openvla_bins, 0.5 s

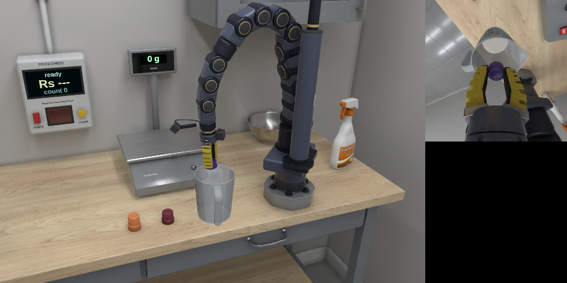R -5 51 1147, 8 89 45, 27 -45 85, 25. Camera 721, 1 -91 -42

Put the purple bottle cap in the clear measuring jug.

138 138 135 125 126 136 45
